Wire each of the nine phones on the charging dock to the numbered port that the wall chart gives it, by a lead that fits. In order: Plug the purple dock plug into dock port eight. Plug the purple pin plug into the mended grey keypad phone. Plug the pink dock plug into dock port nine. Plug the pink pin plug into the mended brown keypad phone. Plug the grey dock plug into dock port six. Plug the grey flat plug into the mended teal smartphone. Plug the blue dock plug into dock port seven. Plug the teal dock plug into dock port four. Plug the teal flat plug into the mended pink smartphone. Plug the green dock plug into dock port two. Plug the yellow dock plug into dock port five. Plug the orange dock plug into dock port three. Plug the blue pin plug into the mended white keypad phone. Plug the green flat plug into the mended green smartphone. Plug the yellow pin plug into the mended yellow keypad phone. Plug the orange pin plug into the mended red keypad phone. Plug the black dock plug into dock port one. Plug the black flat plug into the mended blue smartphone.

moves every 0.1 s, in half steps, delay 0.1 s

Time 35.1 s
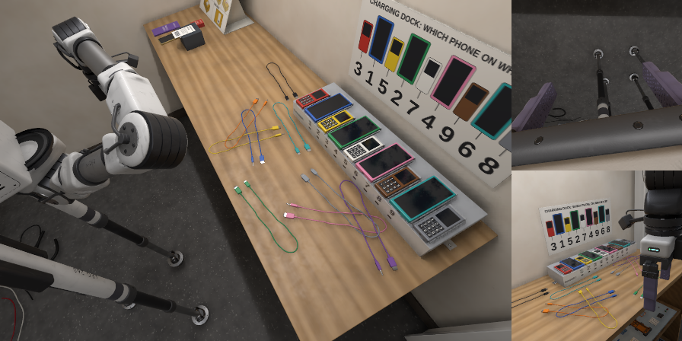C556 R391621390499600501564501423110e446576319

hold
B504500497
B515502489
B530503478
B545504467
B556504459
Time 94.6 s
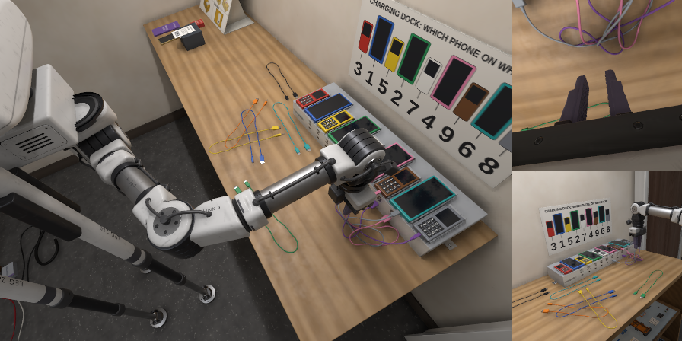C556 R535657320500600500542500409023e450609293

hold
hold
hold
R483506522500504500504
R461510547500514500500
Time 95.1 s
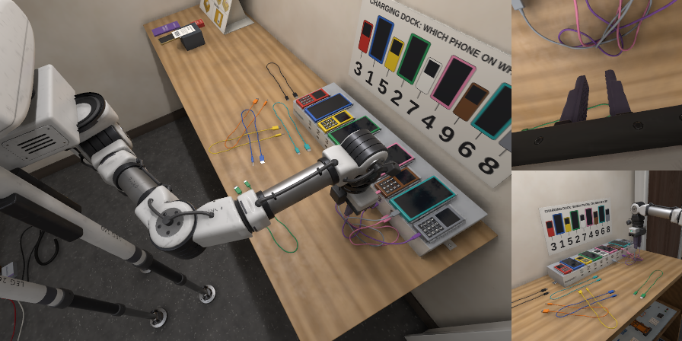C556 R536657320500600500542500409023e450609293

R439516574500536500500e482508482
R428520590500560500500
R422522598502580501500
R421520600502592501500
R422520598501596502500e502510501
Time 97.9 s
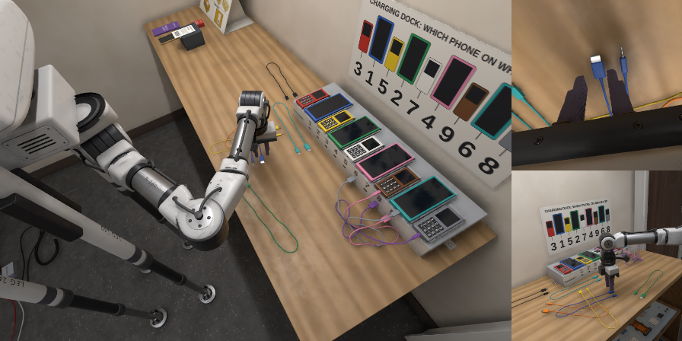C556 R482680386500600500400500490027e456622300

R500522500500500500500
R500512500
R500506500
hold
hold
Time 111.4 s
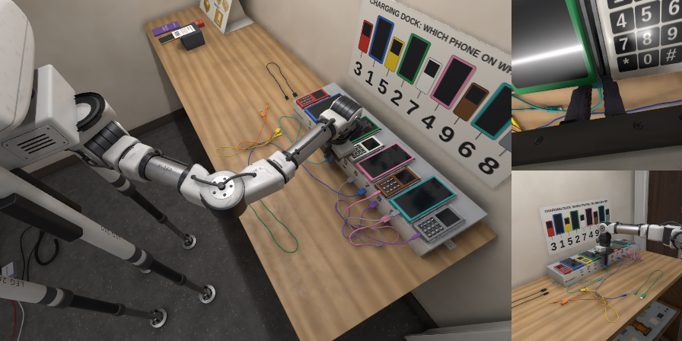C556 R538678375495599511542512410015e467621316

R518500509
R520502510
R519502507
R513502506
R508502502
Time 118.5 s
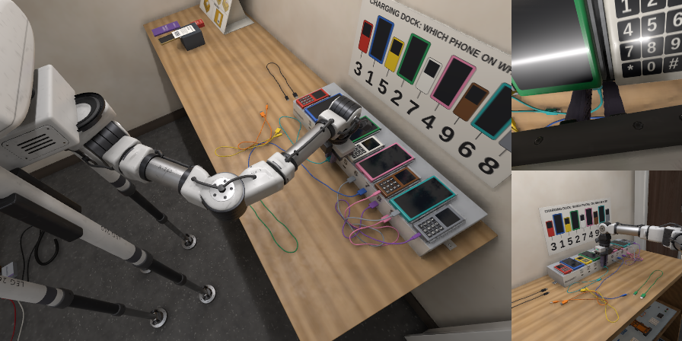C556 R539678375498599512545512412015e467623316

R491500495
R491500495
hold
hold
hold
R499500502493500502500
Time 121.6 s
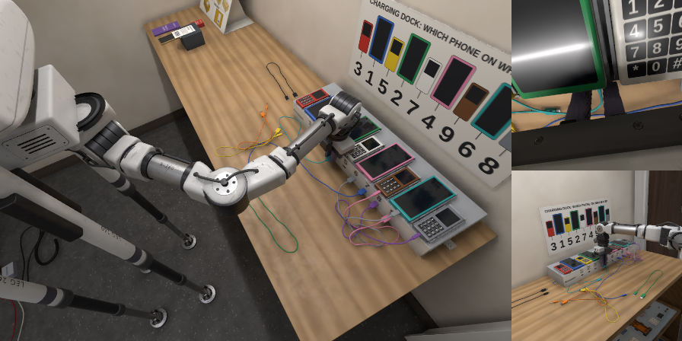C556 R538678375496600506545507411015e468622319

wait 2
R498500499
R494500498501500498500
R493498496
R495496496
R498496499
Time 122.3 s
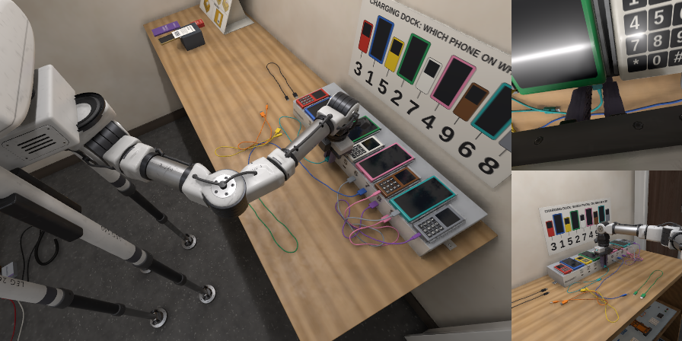C556 R537678375497600506545507411015e467622317

R503498503
R509498505
R511498505
R511500505
R517500507
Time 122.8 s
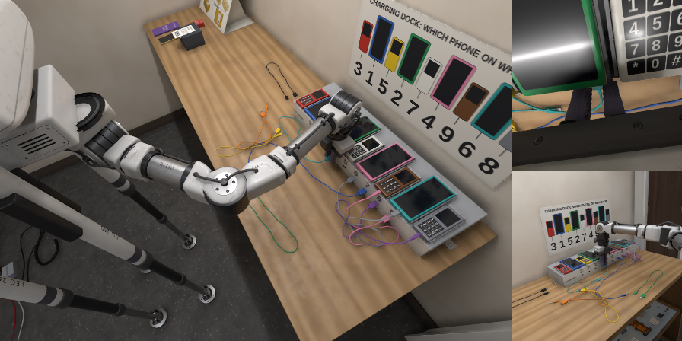C556 R538677375495600505545507411015e468622319

R500502500500500500500
R500502500501500496500
hold
R502498501
hold
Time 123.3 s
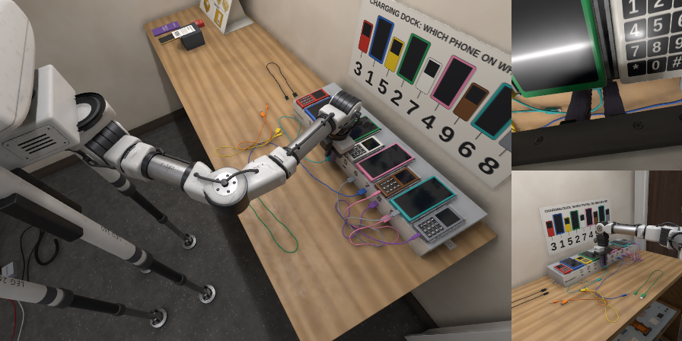C556 R538677376496600505545507411015e468622319

hold
hold
R498496499502500499500
R495494496
R491496495501500498500
R495504496
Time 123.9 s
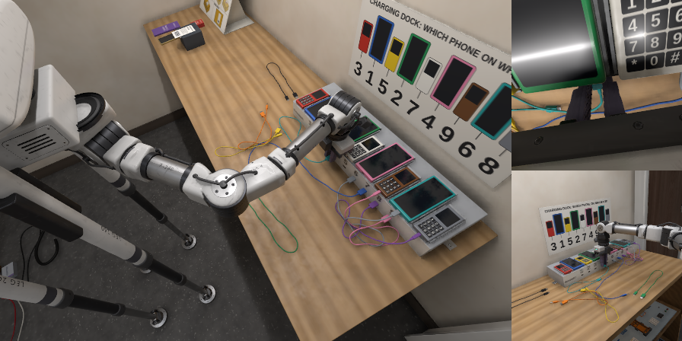C556 R538677375496600507545507411015e468622318

R500510500
R505506504
R509502505
R511500505
R511500505
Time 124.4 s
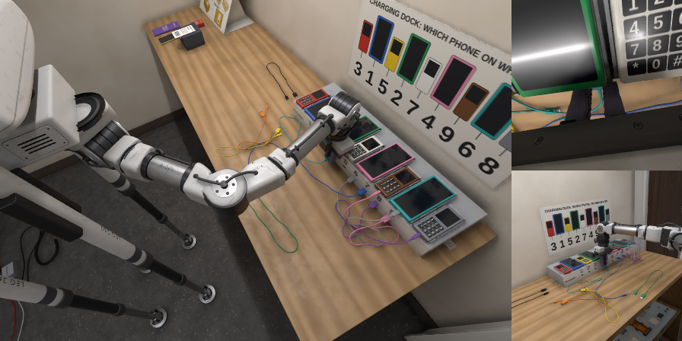C556 R538678375496600506545507411015e468623319

R513500506
R516500509
R502502501501500498500
hold
hold
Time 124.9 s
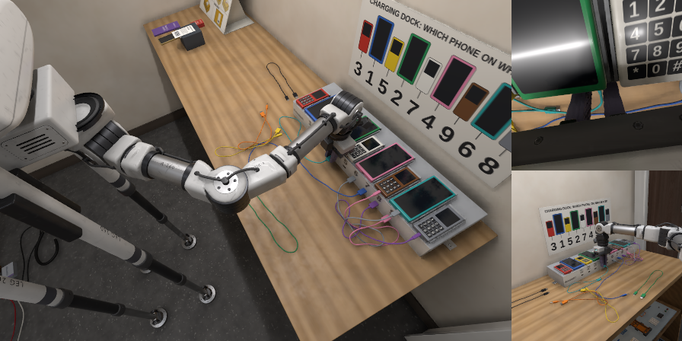C556 R538678375495600505546507411015e469622320

R502500501
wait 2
R500500500501502496500
R496500499
R492500498
R489498495
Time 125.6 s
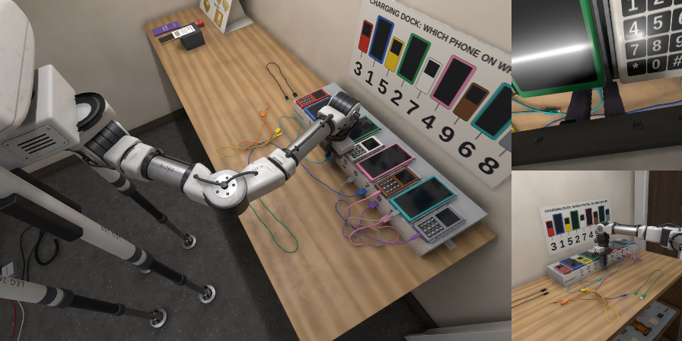C556 R538678375497600506545507411015e468623318

R491500495
hold
hold
hold
R481508493496500499500
R467516484493502496500
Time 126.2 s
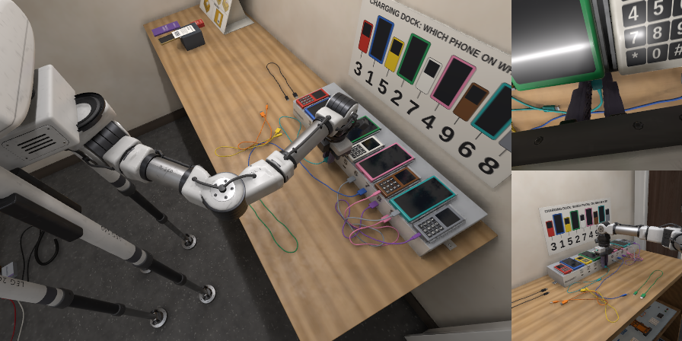C556 R537678375497600506545507411015e467623316

R470526483491504495500
R482530491492502498510
R493522496496500499508
hold
hold
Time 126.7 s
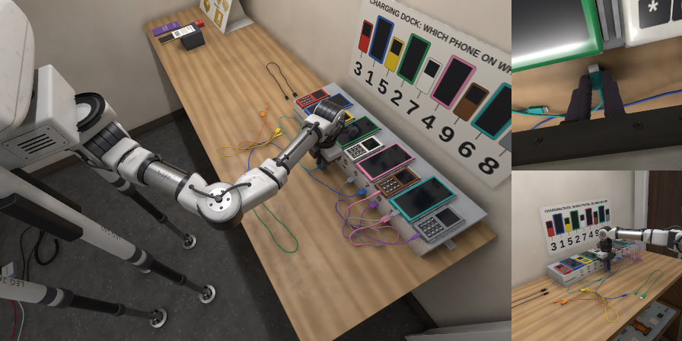C556 R531684372500600500544500410015e464626312

hold
hold
hold
hold
R500500500500512500504e502494501
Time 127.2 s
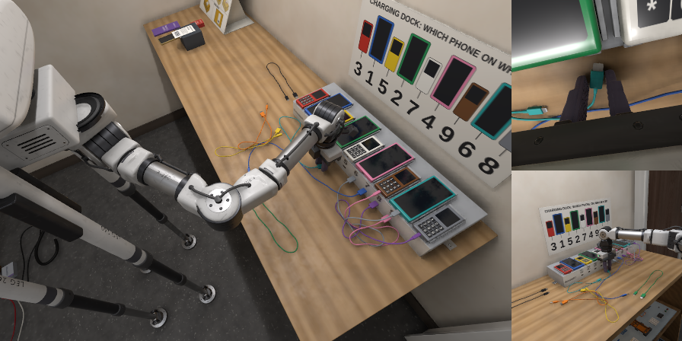C556 R531683372500600500544500410023e464626312

R500502500500524500500
R500502500500530500500
R498502499500532500500
R500504500500532500500
R500504500500528500500
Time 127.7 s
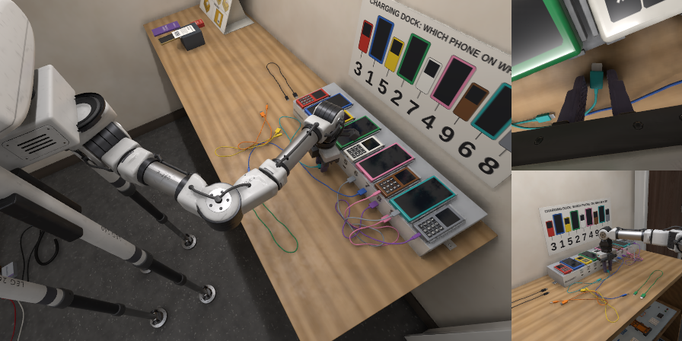C556 R531684372500600500526500403027e464626312

R499504502500518500500
hold
hold
hold
R501500498500500500473
hold
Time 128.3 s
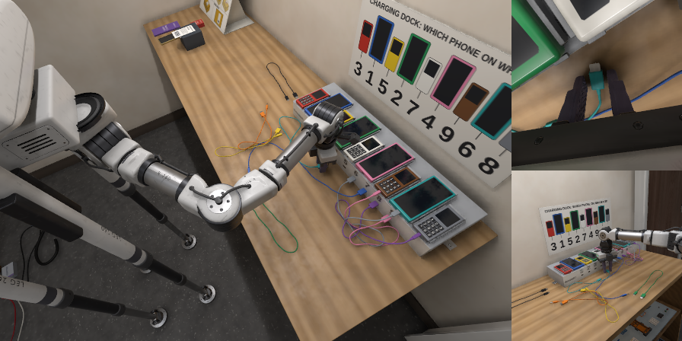C556 R531684372500600500512500401027e464627312

hold
hold
hold
hold
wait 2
R503482503501482496500e502486499
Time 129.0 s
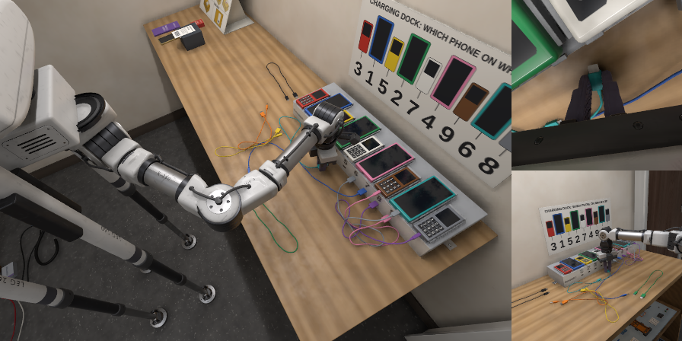C556 R531684372500600500512500401015e464627312

R511466505502464492500e500476494
R522468511503454490500e504478501
R529484515503458490500
R522496511502472494500
R509498505
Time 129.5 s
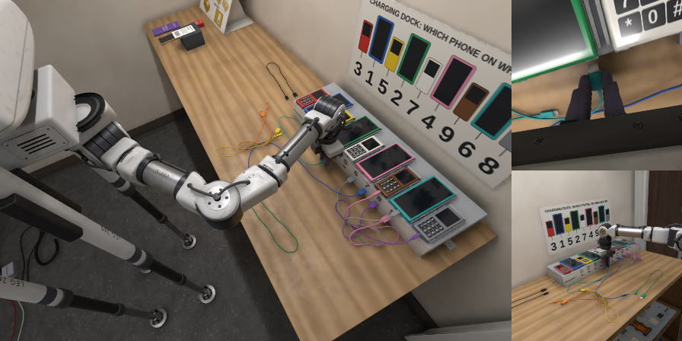C556 R536679374506600503541500409015e465624312

hold
hold
R508500502498500499500
R513500506
R517500507498498501500
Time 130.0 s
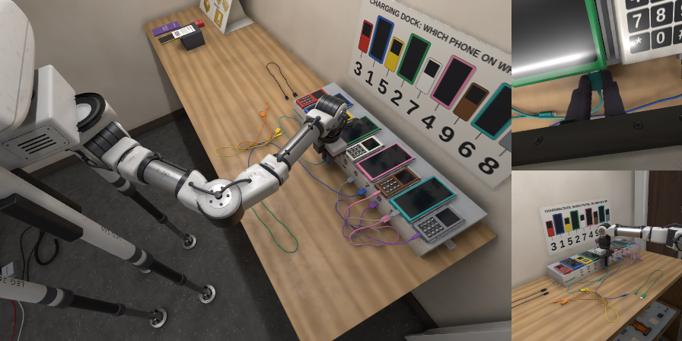C556 R536679374506600503543500410015e465623313

R517500507
R518500509500500500500
R520498510
R518498509
R511498505
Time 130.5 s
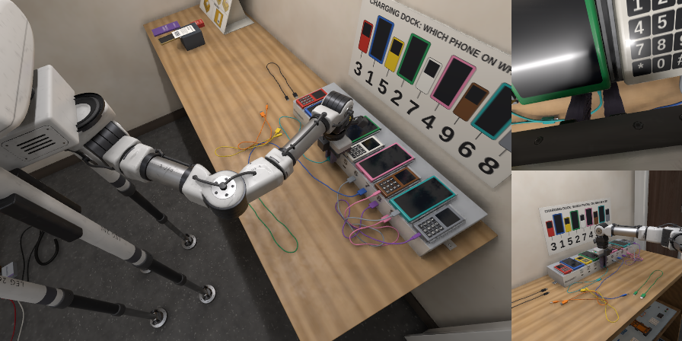C556 R540679376504600501544499410015e467623318

R504500501
R500500500
R498498499
hold
hold
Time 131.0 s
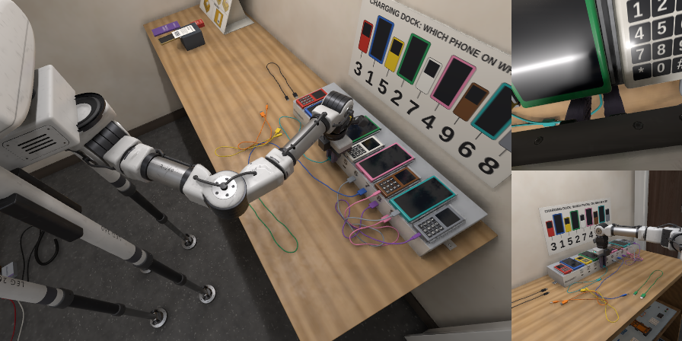C556 R540679376506600502544499410015e467623317

R500498500500500500512
hold
hold
hold
R498500499
hold
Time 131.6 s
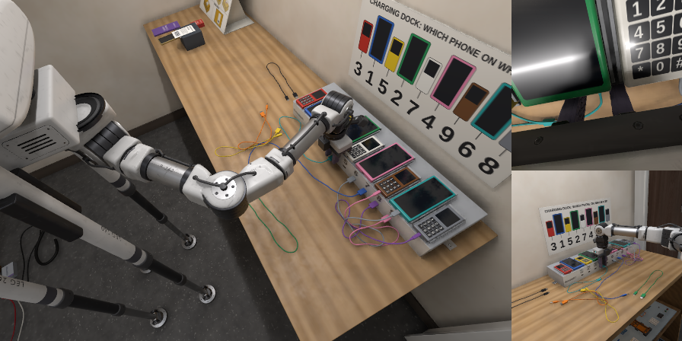C556 R540679376506600502544499410027e467623317

R498498499
R494476498
R485456500500506500500e494478486
R470458510500530500500e496474486
R458474521499556502496
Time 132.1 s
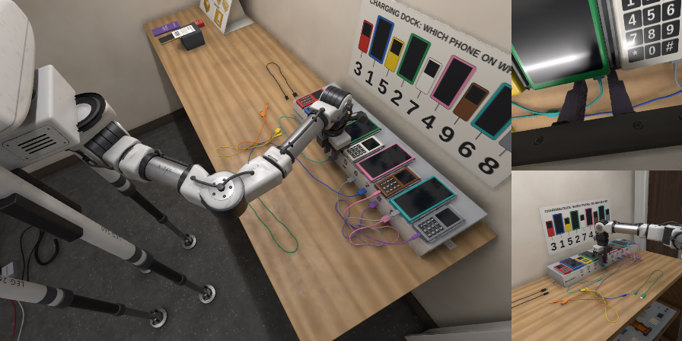C556 R538673376506600502541499409027e467621316

R455490526501576504500
R457494527501586504500
R459498526501590504500e503502505
R461498528501590504500
R461498526503588505500
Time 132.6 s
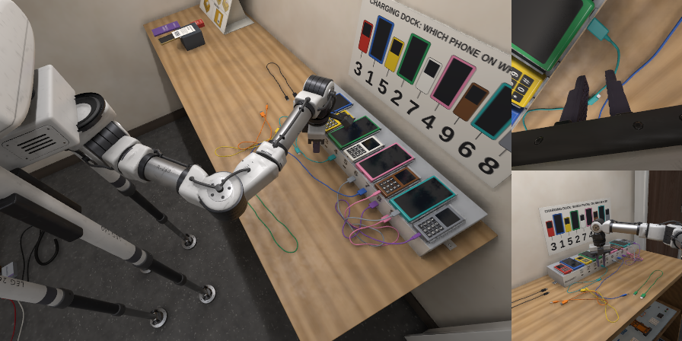C556 R527671383504600498472499404023e466621315

R459498528503588503500e499514502
R459500528503590503500e499512502
R461502528503588503500e499512502
R466510525503570503500
R469518520502548501500
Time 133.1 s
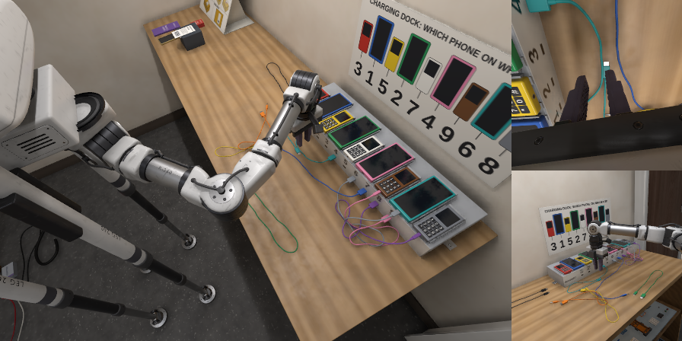C556 R517671390500600499413500450023e466623316

R482514513502524501500
hold
hold
hold
R489522495500502500500
R479540492500504500497
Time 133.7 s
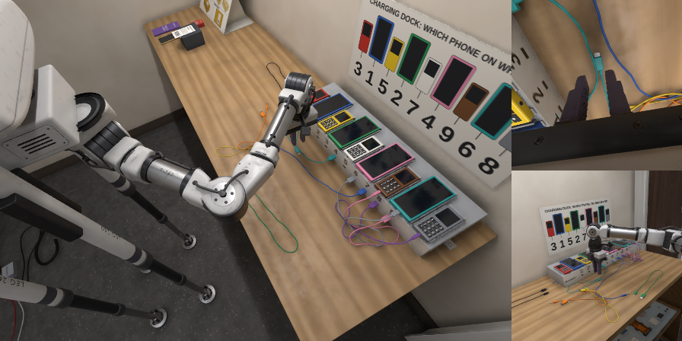C556 R514673392500600500407500464023e466626316

R483534493
R494512498
hold
R500500500498500499497
hold
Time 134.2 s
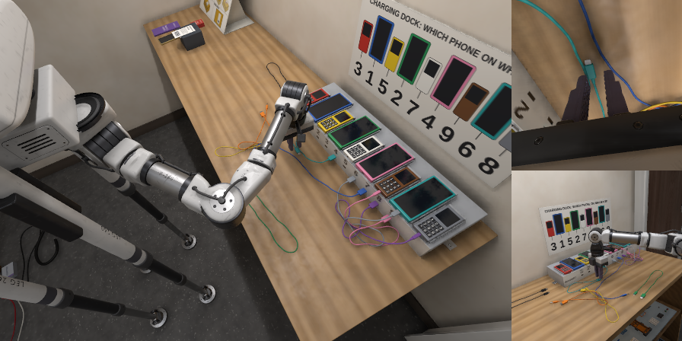C556 R511679391500600500406500466020e464630314

R500500500500500500497
hold
R500500500500502500497
hold
R500500500500500500497
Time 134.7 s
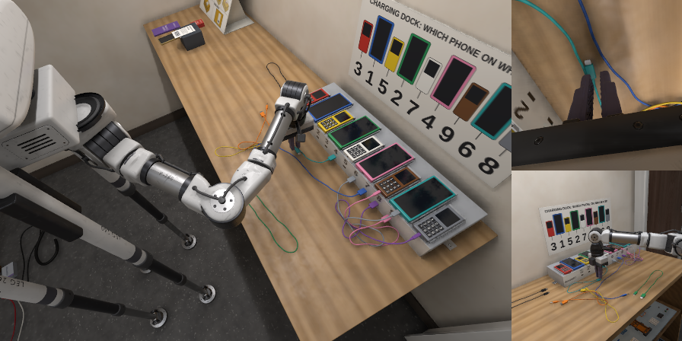C556 R511679391500600500406500466011e464630314

hold
R500502500500500500497
R500512500e500500500
R500522500500500500506e498506499
R500522500e498506499
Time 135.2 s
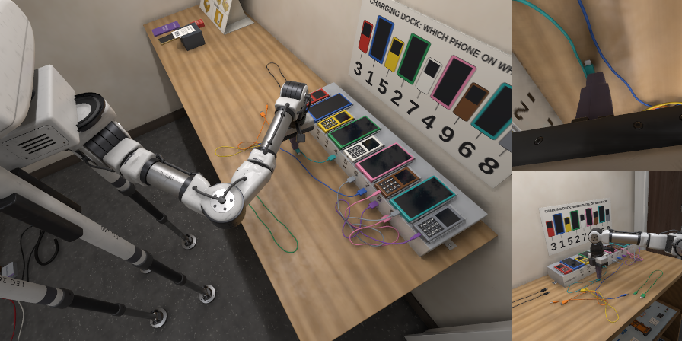C556 R511679391500600500406500466000e464630314

R500514500500500500521
hold
hold
hold
hold
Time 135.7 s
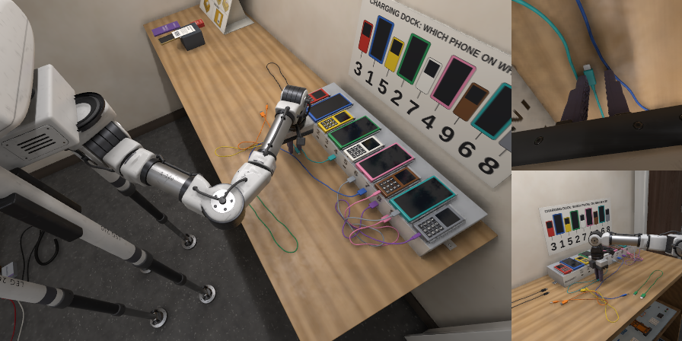C556 R511683391500600500406500466021e464631314

R504500501
R508500502
R509500505
R509500505
R505504504
R502506501
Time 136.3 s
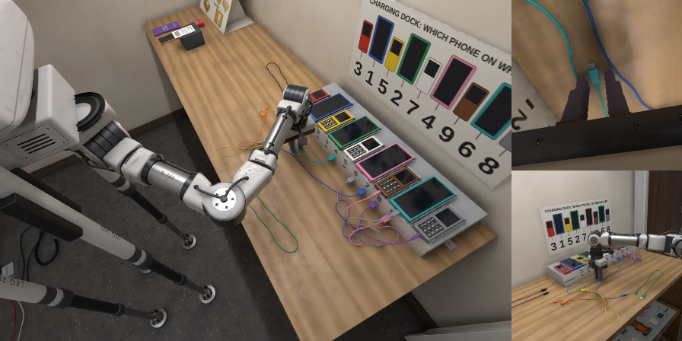C556 R513683392500600500406500466021e465631315

R500510500
R501508498
R500506500
R500502500
R500500500500500500497
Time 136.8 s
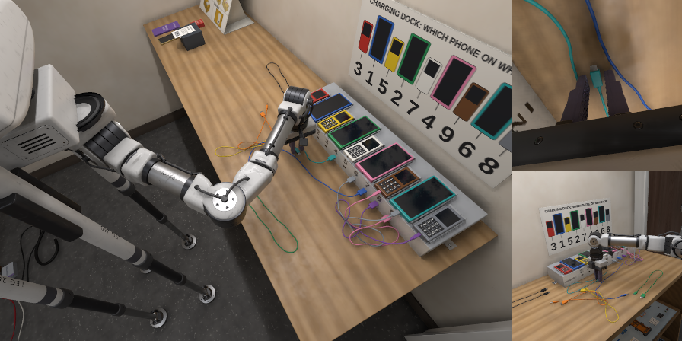C556 R513684392500600500406500466021e465632316

R500500500
hold
R500500500500500500496
R500500500500500500497
hold
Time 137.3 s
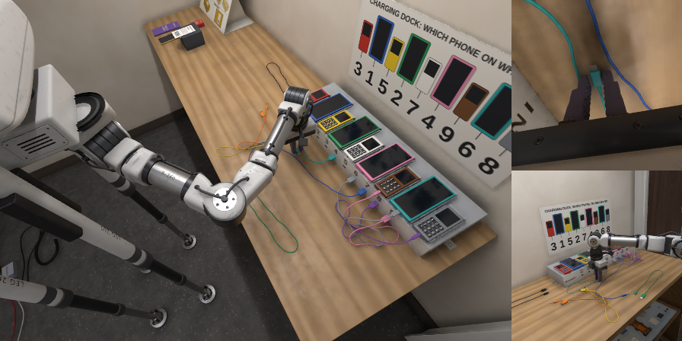C556 R513684392500600500406500466015e465632316

R500500500500500500497
hold
R500500500500500500497
hold
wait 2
R500472500500498500494
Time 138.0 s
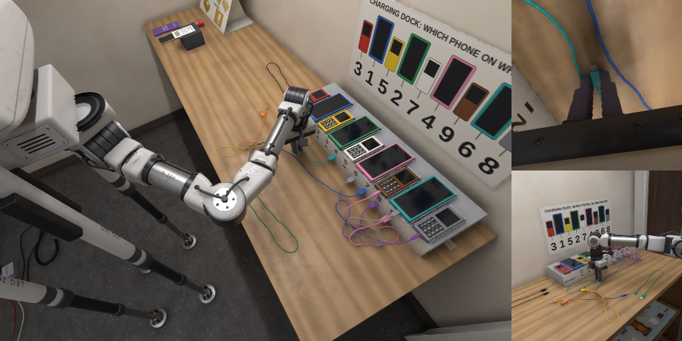C556 R513684392500600500406500466011e465632315

R501446496500494500494
R505430474500478500495e499460483
R511434447500458500500e491456468
R519450420500434500500e477468452
R523470405500416500500e468478445
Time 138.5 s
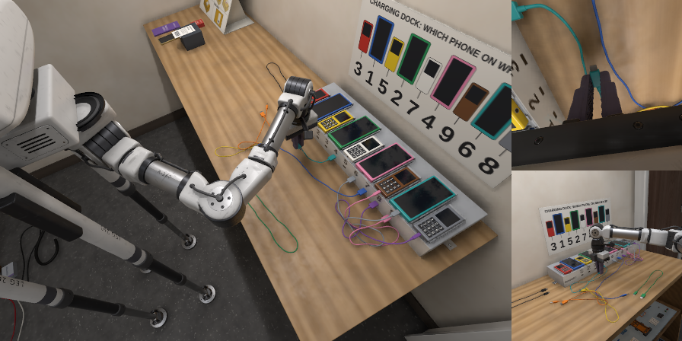C556 R514672387500600500412500452011e464625312

R530482396500408500500e469478449
R534482397498406499500
R543480402498406499500
R555478410498406499500
R571478421498406499500e502472501
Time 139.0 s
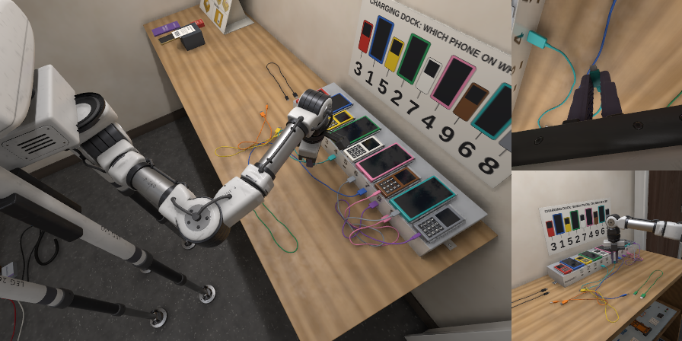C556 R522666362500600500471500404011e457620300

R584478435498410499500e515468519
R593486452499426498500e532474541
R596500472499446498500e540486557
R579516494499470498500e542498562
R556526508e529504550
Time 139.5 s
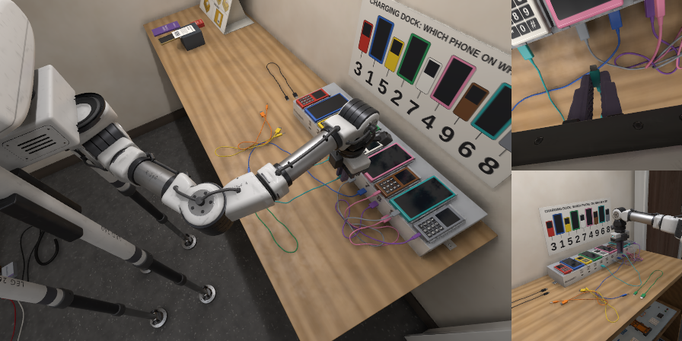C556 R543662346500600501539501408011e462614307

R528522510
hold
hold
hold
R507504506
